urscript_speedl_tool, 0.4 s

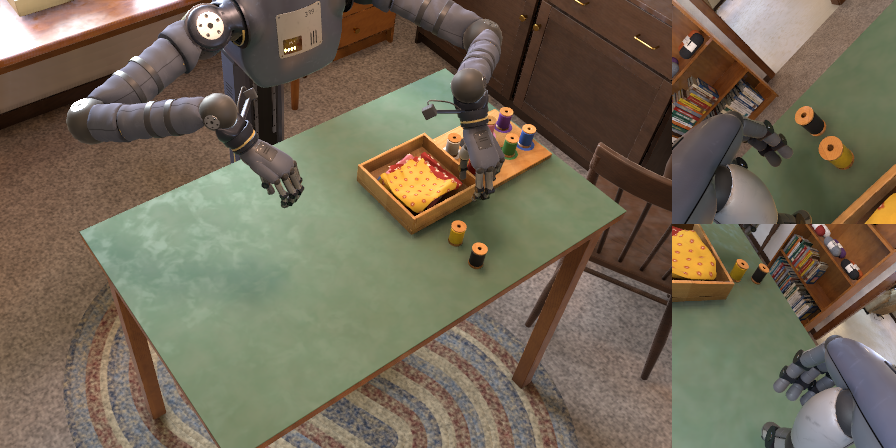R -64 1138 1079, 8 100 -3, 94 -9 -34, 29, tips 15 25 124, 21 69 125, 4 69 125, -13 70 121, -27 72 110. L 351 1184 1161, 0 100 1, -40 -1 92, 51, tips 15 -14 124, 23 -80 126, 7 -80 125, -10 -40 66, -22 -39 59. Base. Camera 1310, 3 75 66, 100 -4 0

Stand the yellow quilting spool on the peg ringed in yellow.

speedl(in_tool([0.000, 0.000, 0.000, 0.00, 0.00, 0.00]), a=5) # right
rq_move(177) # right
set_thumb([0.000, 0.000, 0.000]) # right
set_index([0.000, 0.000, 0.000]) # right
set_middle([0.000, 0.000, 0.000]) # right
set_ring([0.000, 0.000, 0.000]) # right
set_little([0.000, 0.000, 0.000]) # right
speedl(in_tool([0.077, -0.095, 0.061, 0.01, -0.01, 0.29]), a=5) # left
rq_move(118) # left
set_thumb([0.000, 0.000, 0.000]) # left
set_index([0.000, 0.000, 0.000]) # left
set_middle([0.000, 0.000, 0.000]) # left
set_ring([0.000, 0.000, 0.000]) # left
set_little([0.000, 0.000, 0.000]) # left
set_base([0.000, 0.000, 0.000])
